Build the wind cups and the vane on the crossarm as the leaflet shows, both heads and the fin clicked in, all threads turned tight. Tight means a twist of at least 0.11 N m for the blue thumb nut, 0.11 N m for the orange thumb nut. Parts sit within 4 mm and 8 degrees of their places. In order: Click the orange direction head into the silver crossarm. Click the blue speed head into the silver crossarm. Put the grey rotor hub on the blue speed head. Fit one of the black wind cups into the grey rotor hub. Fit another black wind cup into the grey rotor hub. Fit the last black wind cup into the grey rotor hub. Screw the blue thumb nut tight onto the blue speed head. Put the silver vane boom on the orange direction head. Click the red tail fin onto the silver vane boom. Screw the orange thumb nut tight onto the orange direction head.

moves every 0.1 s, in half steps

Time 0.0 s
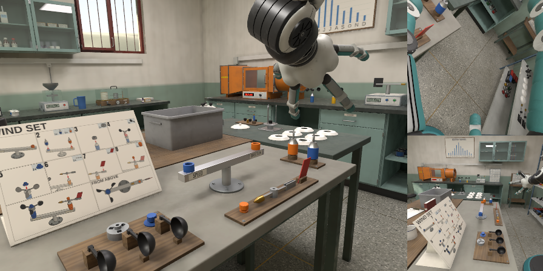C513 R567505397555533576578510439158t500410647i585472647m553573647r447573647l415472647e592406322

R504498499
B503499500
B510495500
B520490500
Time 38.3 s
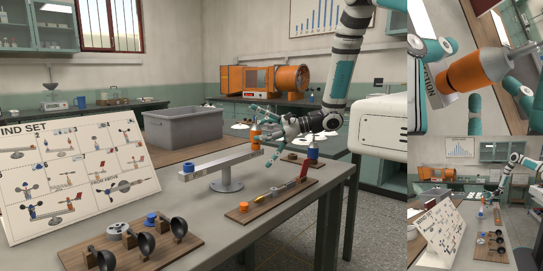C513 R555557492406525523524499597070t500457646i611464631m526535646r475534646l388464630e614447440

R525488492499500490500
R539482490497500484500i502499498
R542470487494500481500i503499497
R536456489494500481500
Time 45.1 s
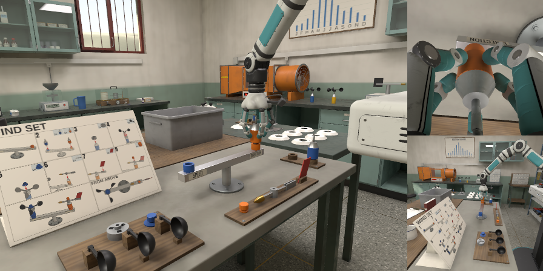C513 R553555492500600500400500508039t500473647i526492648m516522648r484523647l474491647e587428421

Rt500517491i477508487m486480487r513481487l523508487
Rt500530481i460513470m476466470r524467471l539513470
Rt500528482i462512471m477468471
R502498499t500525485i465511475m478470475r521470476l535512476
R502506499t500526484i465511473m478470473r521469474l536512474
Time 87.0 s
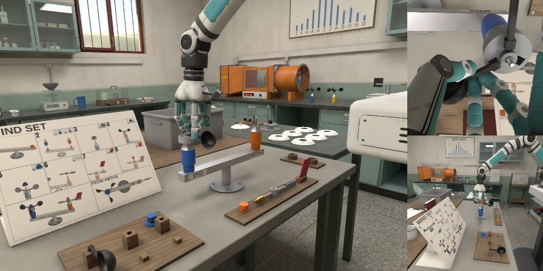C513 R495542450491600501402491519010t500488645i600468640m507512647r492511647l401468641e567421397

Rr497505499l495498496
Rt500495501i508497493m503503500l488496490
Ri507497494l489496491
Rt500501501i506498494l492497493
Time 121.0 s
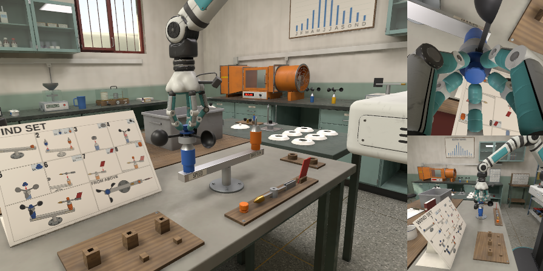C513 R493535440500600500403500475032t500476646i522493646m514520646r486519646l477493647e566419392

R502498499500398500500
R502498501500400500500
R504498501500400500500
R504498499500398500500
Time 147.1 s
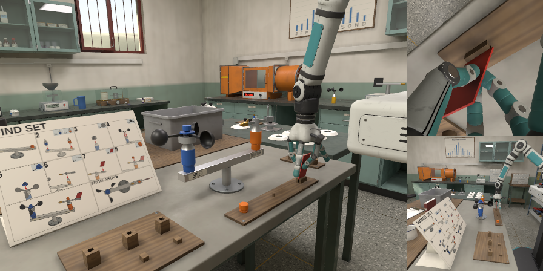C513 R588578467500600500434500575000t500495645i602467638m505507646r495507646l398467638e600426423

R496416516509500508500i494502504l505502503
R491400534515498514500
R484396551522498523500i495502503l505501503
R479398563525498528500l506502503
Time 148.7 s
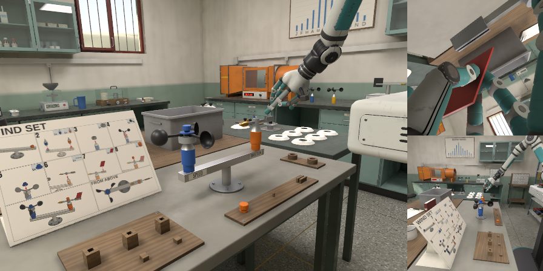C513 R574530507450571549451430552000t500495645i589471645m505507646r495507646l411471645e612411407

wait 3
R499498498
hold
R499498498
hold
hold
R501502496492500494500
R499506496483502486500
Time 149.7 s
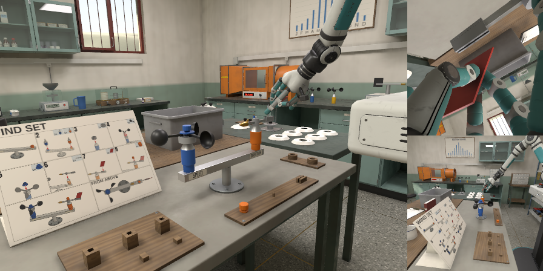C513 R574531506451573547450432554000t500495645i589471645m505507646r495507646l411471645e612411407

R499506496482504482500
R499506498482506481500
R501508498485504484500
R503510497491502492500
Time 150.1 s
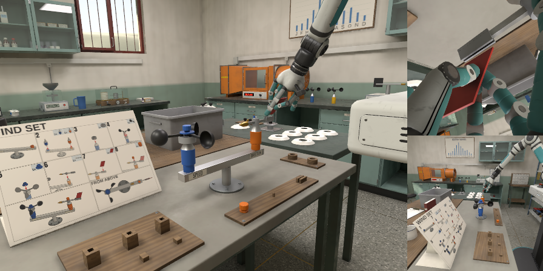C513 R574533506463585538444447563000t500495645i589471645m505507646r495507646l411471645e609411408

R501508498494502495500
R500502500494500495500t500535465m479470467r521471467
R496498501491498490500
R493496504487498485500
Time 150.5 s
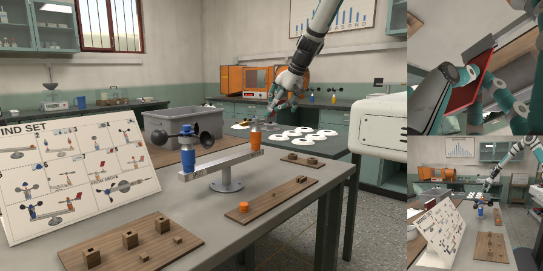C513 R574534506467588533441453566000t500495645i589471645m505507646r495507646l411471645e608412409

R491496505482500482500
R492498507480500481500
R494500506482498481500
R493502504482498481500
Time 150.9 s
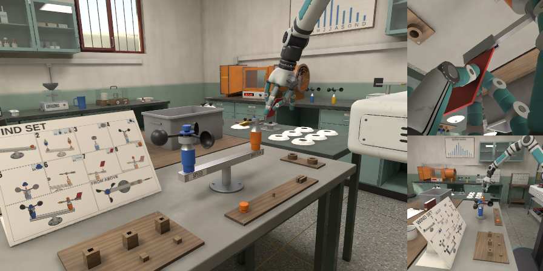C513 R573534508480596521435471571000t500495645i589471645m505507646r494507646l411471645e604416413

R493502504482500481500
R491504505482500481500
R490506503482498482500
R494506500488498487500
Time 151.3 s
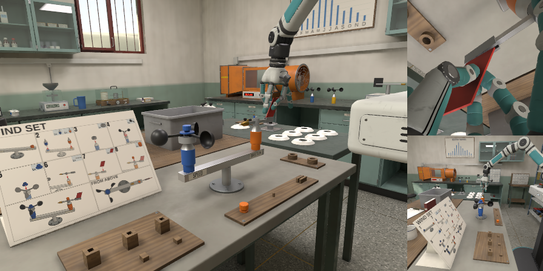C513 R571534509494600508432490573000t500495645i589471645m505507646r494507646l411471645e599422419

R497506497494500494500
hold
R498506494
hold
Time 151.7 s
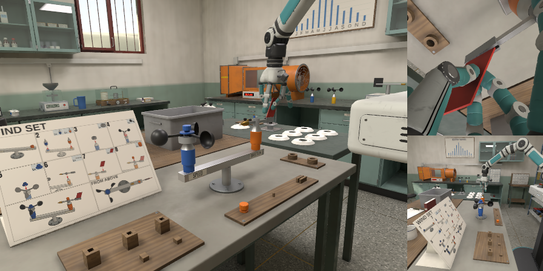C513 R571534510497600505432494573000t500495645i589471645m505507646r494507646l411471645e598423420

hold
R499494496
R501484496502500501500
R504484493511500509500
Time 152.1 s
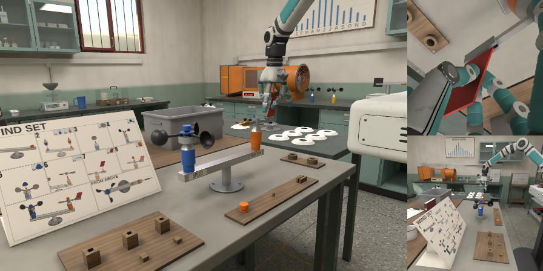C513 R571532510496600506432494573000t500495645i589471645m505507646r494507646l411471645e599422419

R509490489520502517500
R515494487528506523500
R514500485533506526500
R514502483533506527500
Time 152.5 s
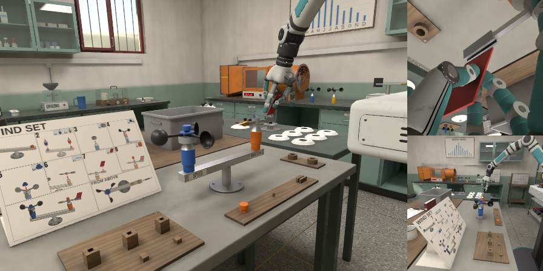C513 R573531508481595525437469571000t500495645i589471645m505507646r494507646l411471645e604414410

R513502488528506525500
R512502490522504518500
R509502495516502510500
hold
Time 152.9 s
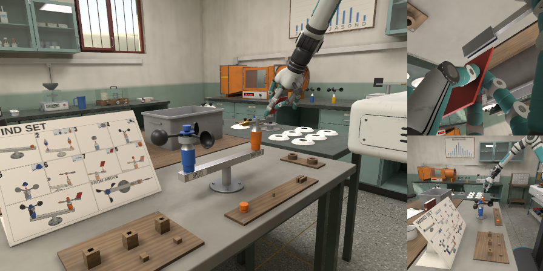C513 R575532506470586542445449566000t500495645i589471645m505507646r494507646l411471645e607410406

R501498498501500502500
hold
hold
hold
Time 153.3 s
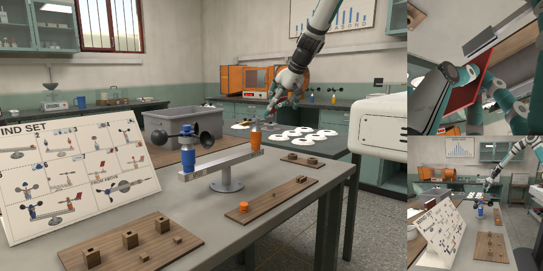C513 R575532506469585542446448566000t500495645i589471645m505507646r494507646l411471645e608410406

R502502499499496502500t499535466m480470467
R502506499495492506500
R502508499496490507500
R502508501496492507500
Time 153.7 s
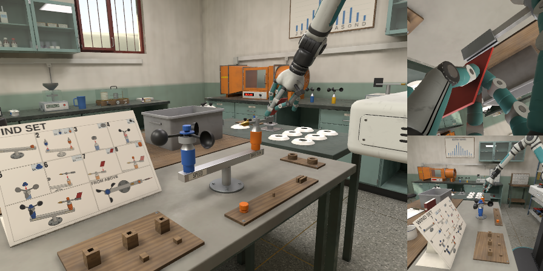C513 R575533506464585538445448565000t500495645i589471645m505507646r495507646l411471645e609411408

R500508500497494505500
R499508498
R499502498497500497500
R498498501494500494500
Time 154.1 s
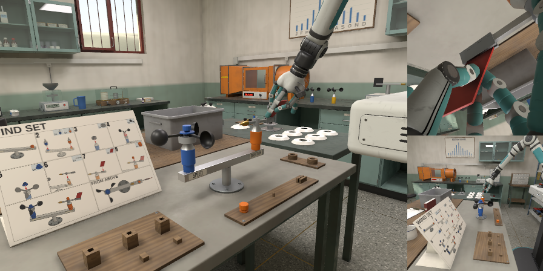C513 R575535507462586536444448564000t500495645i589471645m505507646r495507646l411471645e609413410

R495496504490498488500
R493496504484498482500
R491496505482498481500
R492498507482500481500
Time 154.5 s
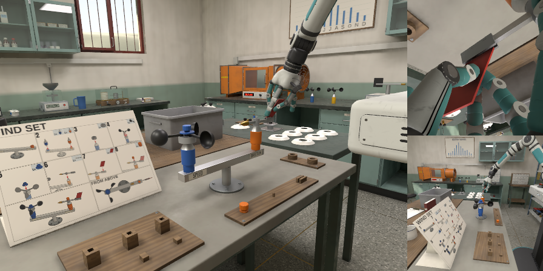C513 R574534508471592527438460568000t500495645i589471645m505507646r494507646l411471645e606415412

R492500507482500481500
R493502504482498481500
R491504505482498481500
R491506505482498481500
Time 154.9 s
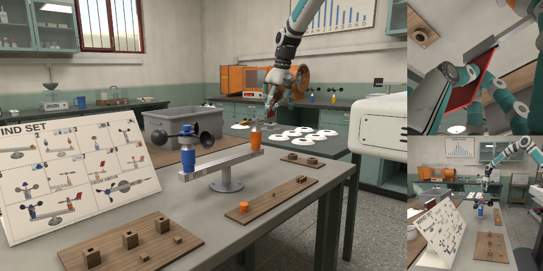C513 R572534509486598512433481572000t500495645i589471645m505507646r494507646l411471645e602419417

R492506502485498486500
R495506497489500491500
R496506495
hold
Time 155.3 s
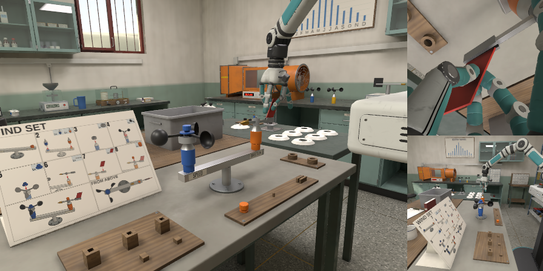C513 R572534510494600505432493573000t500495645i589471645m505507646r494507646l411471645e599423421

hold
R499496496
R501486496502500501500
R505484494511504507500
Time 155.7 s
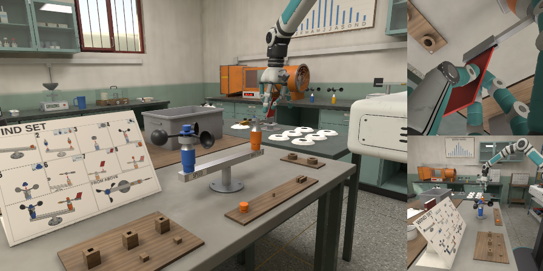C513 R571533510494600505432492573000t500495645i589471645m505507646r495507646l411471645e599423420

R510488491521506514500
R514496485530508522500
R514500483535512527500
R514502483537512526500
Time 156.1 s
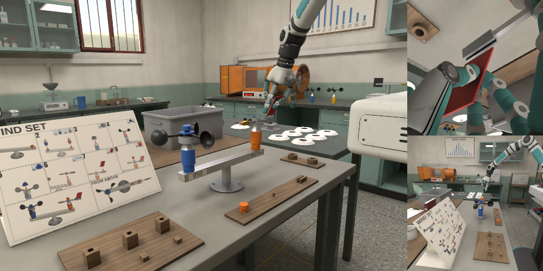C513 R573532508480594526440467573000t500495645i589471645m505507646r495507646l411471645e604414411

R513502488530510522500
R512502492521508514500t499535466r522471467
R507500496511504507500t499535466
R503498497t499535467
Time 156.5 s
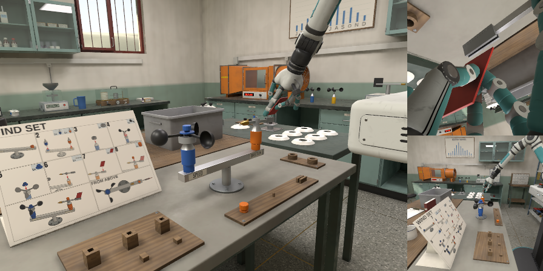C513 R575533507472586542449449569000t500495645i589471645m505507646r495507646l411471645e607410406

R501498498t499535467
Rt499535467
R501500498498498501500t499535467
R501502498497494503500t499535467
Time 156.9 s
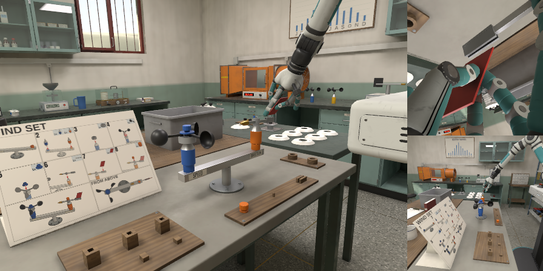C513 R575533507470586541448449569000t500495645i589471645m505507646r495507646l411471645e607410406

R501504498494490506500t499535467
R503506497492488507500t499535467
R504508499494488506500t499535467
R501508498497494505500t499535467
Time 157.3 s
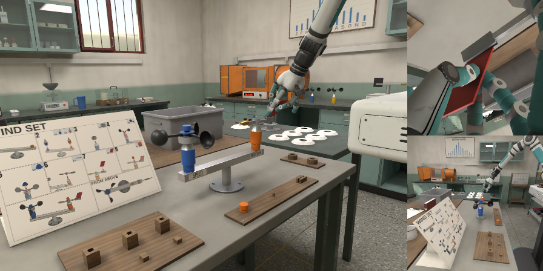C513 R575535507463586534445450567000t500495645i589471645m505507646r495507646l411471645e609412409

R499508498499498502500t499535467
R499502498497500497500t499535467
R496498501491498492500t499535467
R492498502486498488500t499535467
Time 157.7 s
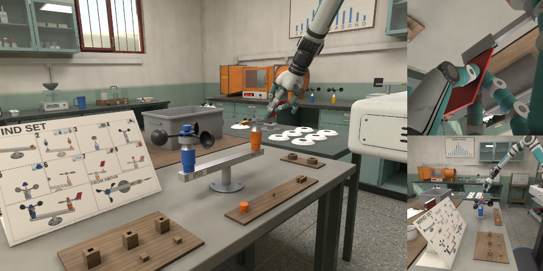C513 R575535507466589530443455569000t500495645i589471645m505507646r495507646l411471645e608413411

R493498504482498482500t499535467
R493498504482498481500t499535467
R492496509482498481500t499535467
R494498506482498481500t499535467
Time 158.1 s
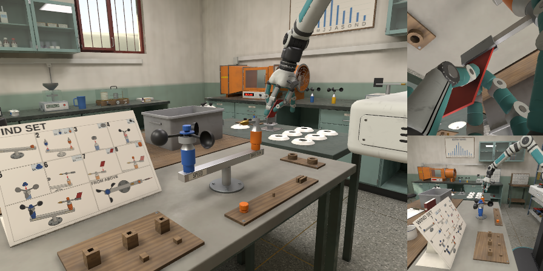C513 R573535508479596516436474573000t500495645i589471645m505507646r495507646l411471645e605417415

R494500506482498482500t499535467
R492500507482498482500t499535467
R494502506484498482500t499535467
R495500506487498485500t499535467
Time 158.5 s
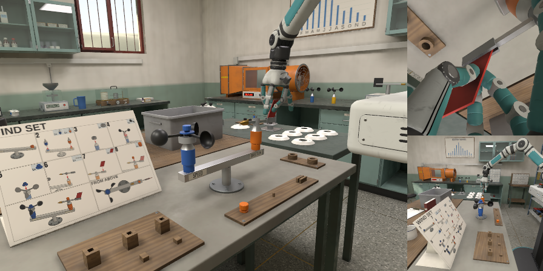C513 R572536510492600503433492574000t500495645i589471645m505507646r495507646l411471645e600423421

R498498501491500492500t499535467
R500498500497500497500t499535467
Rt499535467
Rt499535467
R501498498t499535467
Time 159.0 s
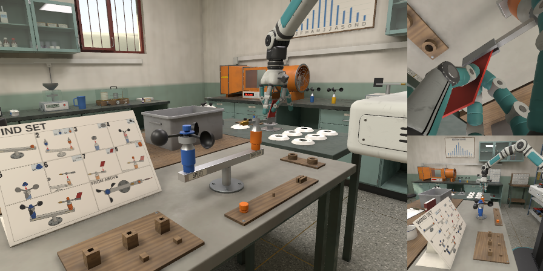C513 R572536510495600501433496574000t500495645i589471645m505507646r495507646l411471645e599425423

R501498496502502499500
R502498491503506497500
R501502489503508497500
R502510493498506501500
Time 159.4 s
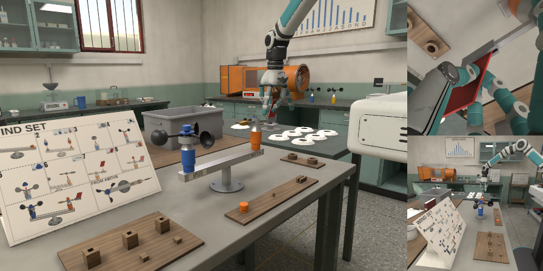C513 R572536509496600503436496576000t500495645i589471645m505507646r495507646l411471645e599424421

R504516499495502504500
R504520501495500504500
R502520499
R499516496
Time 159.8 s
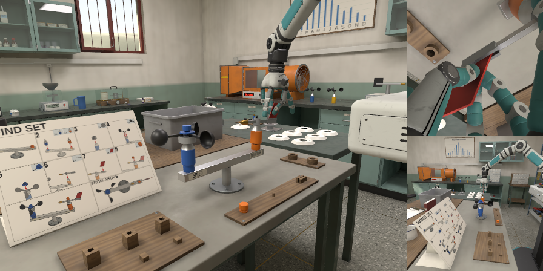C513 R573539510494600500436497577000t500495645i589471645m505507646r495507646l411471645e599426424

R498510494
R498504492
R495496491503498497500t499534467
R491488490506498494500t499534467
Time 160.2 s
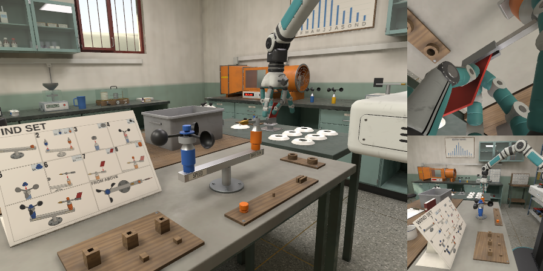C513 R572538509496600501436496577000t500495645i589471645m505507646r495507646l411471645e599426423

R489484491506496494500t499535467
R492484494506494494500t499535467m480470467
R493488496506494494500
hold
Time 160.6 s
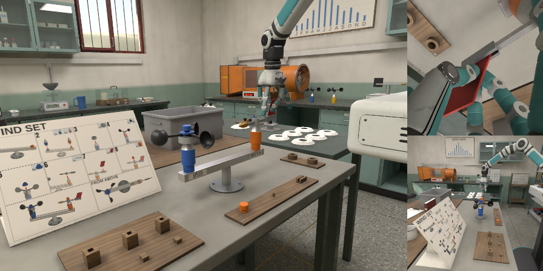C513 R570535509500600506433496574000t500495645i589471645m505507646r495507646l411471645e597423420

Rt499535467
Rt499535467
Rt499535467
R502496499502500499500t499535467r521471468
Rt499532473
R501498498t499525480m485477479r516478479
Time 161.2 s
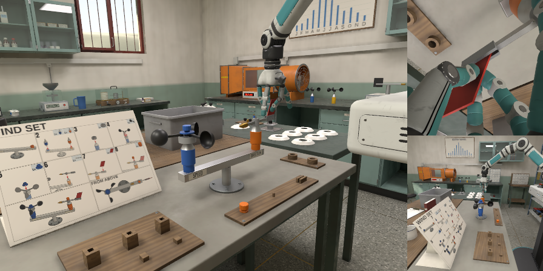C513 R570535509501600506433496574000t500495646i589471645m505507646r495507646l411471645e597423420

Rt499503497i499501501m500498498r500499498l501501500
Rt500464508i498501501m526536508r474536508l502501500
Rt500428505i497501501m541557504r457559503l503501501
Rt500428502m543561499r462553502
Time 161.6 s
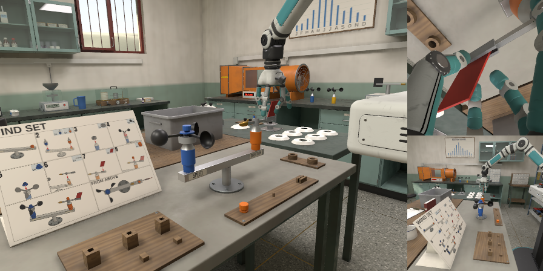C513 R570535509501600506433496574065t500462654i587472646m525533654r475534654l413472646e597423419

Rt500454495r476534496
Rt500479494r487519493
Rt500489496
Rt500492497
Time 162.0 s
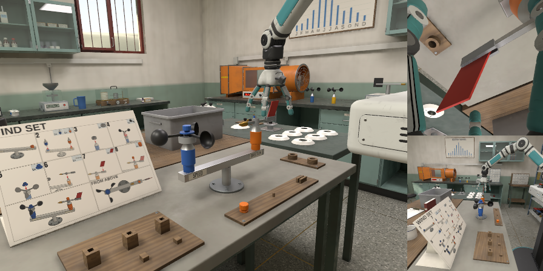C513 R570535509501600506433496574158t500413648i586472646m552572647r449570648l414472646e597423419

Rm501501499
R501496498t500504499i498501500m500500499r500500499l502501500
R501486498t500509500i495502500m498496499r503496500l505502500
R501470496500498500500t500512500i492503500m496494500r505493500l508502500
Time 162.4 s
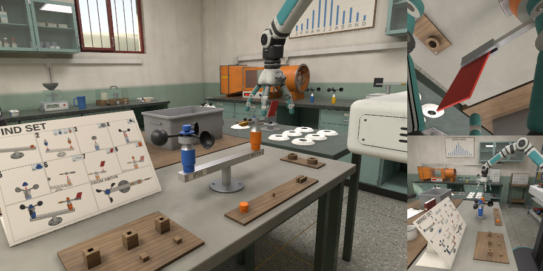C513 R570534508501600506433496574158t500414647i583473647m552571647r449571646l417473647e597422419

R495444483511492503500t500511500i491503500m494492500r506492500l509503500
R488422466527484506500t500508500i490503500m494492500r506492500l510503500
R479420437533472507500t500506500i490503500m494491500r506492500l510503500
R469432418535462506500t500504500i489503500m494491500r506491500l510503500
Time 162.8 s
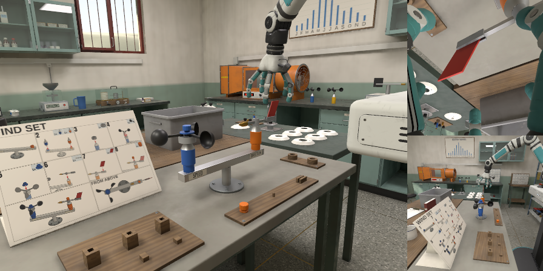C513 R567520502495597522424482563133t500426647i571477647m544561647r456561647l429477647e600410403

R460448403536452502500t500504500i489504500m493491500r507491500l511503500
R457464392535448500500t500505500i489504500m493491500r507491500l511504500
R455478386530446497500t500507500i489504500m493491500r507491500l511504500
R454488384523444493500t500508500i489504500m493491500r507490500l511504500
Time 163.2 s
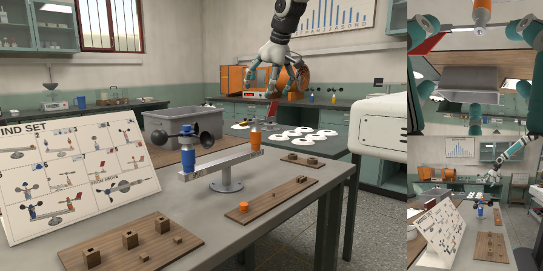C513 R557511479482588543407470523111t500432647i558481647m536550647r464550647l442481647e607399377

R453498385516444491500t500508500i489504500m493491500r507490500l511504500
R453506385509444487500t500508500i489504500m493490500r507490500l511504500
R453516387501446483500t500509500i489503500m493490500r507490500l511504500
R452526391492446480500t500509500i489503500m493490500r507490500l511503500
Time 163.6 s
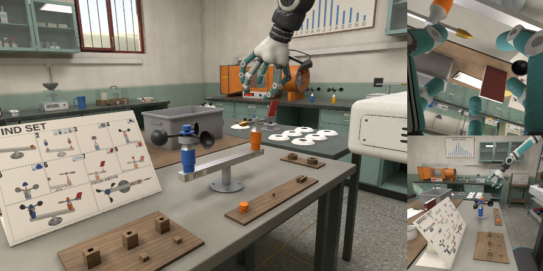C513 R546512453472587541404479480086t500443647i545486647m528539647r472538647l454486647e613397363

R452542397484448476500t500510500i488503500m493490500r507490500l512503500
R454558405479450471500t500510500i488504500m493490500r507490500l512503500
R460578416474454468500t500511500i490503500m493491500r504494500l511503500
R464592429471460467500t500511500i495502500m497495500r503496500l505502500
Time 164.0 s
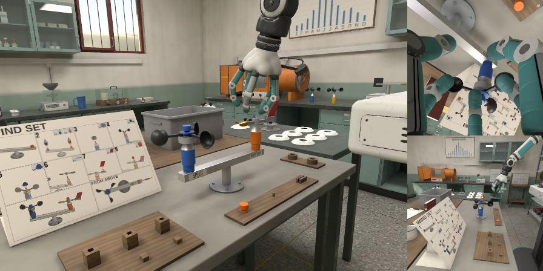C513 R537525432481596519416494447059t500455647i532489647m520528647r480527647l468489647e606398368

R470604442471470467500t500511500i497501500m497497500r502497500l504502500
R478612454474476470500t500511500i498501500
R486618469484482482500t500507498i489504496m493490496r507490496l511504496
R493620477494488494500t500501500i499500500m500499500r501499500l501500500
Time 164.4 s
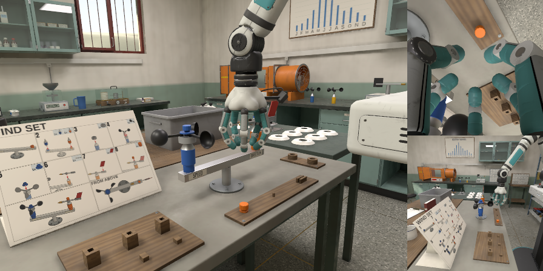C513 R531550421500600500427500432043t500468646i527491646m517523646r483523646l473491646e583407384

R499614484498494501500t500502500m501501500
R502602493501498502500
R502576499
R502548499i501500500
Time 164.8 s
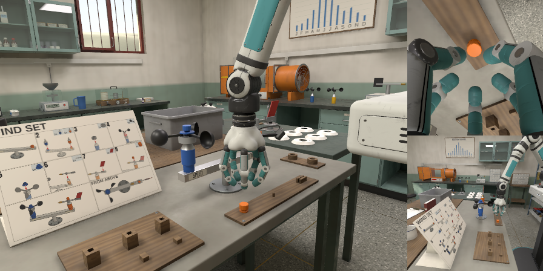C513 R531571419501600500429500429043t500470646i528491647m517524646r483524647l473491647e568418393

R504522499l499500500
R504506499
hold
R502498499
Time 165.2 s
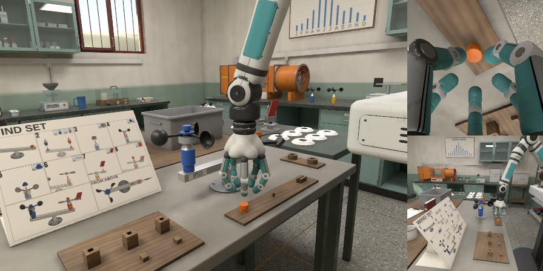C513 R531575418500600500429500429043t500470646i528491647m518524646r483524647l472491647e566420394

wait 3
R504498501
hold
hold
R502510501r500499500l501500500
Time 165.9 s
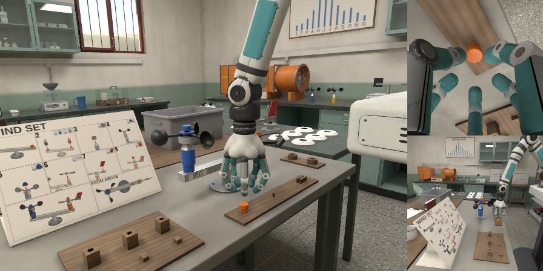C513 R531575419500600500429500429043t500470646i528491647m518524646r483524647l472491647e566420394

R502526501t500504500i496501500m498497500r502497500l504501500
R502542501t500502499i496501498m498497498r503497498l504501498
R502548501t500507498i489504496m493491496r507491496l511504496
R504542499t500502500i499501500m499499500r501499500l502501500
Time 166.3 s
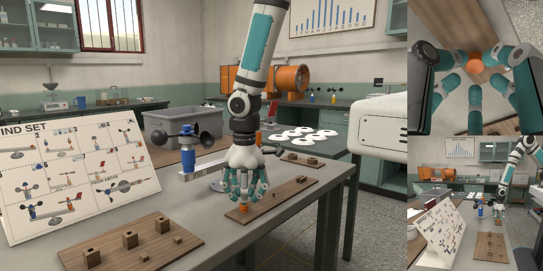C513 R531584419500600500429500429035t500474646i524492645m515520645r486520645l476492645e562426398

R502528499t500501500i499500500m500499500r500499500l501500500
R502512499t500505498i494502498m497495498r504495498l506502497
Rt500501501i500500501m500500501r500500501l500500501
Rt500503502i498501502m498498502r501499502l501500502
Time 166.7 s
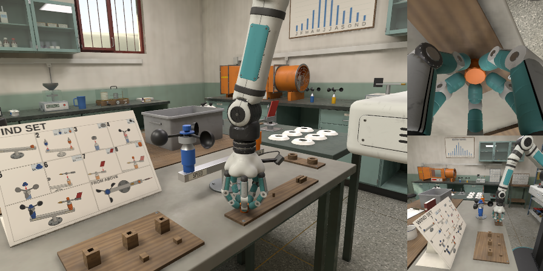C513 R531588419500600500429500429027t500478645i520494644m513517644r488517644l481494644e560429399

Rt500501502m498497503r500500503l499500503
Rt500504500i497501501m498498501r502497501l503501501
Rt500506500i495501500m497496500r503496500l505502500
Rt500503499i497501498m498497498r502496498l504501498
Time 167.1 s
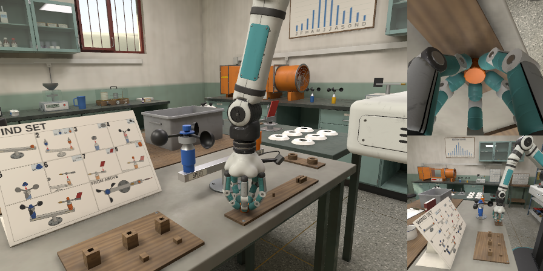C513 R531588419500600500429500429023t500481647i519494647m511516647r489516647l481494647e560429399

Rt500507496i490503494m493490494r507490494l510503494
Rt500512492i483505489m488484488r511484488l517505489
Rt500514491i481506488m487483487r512483487l519506488
R502486501i482506489r512484488l517506489
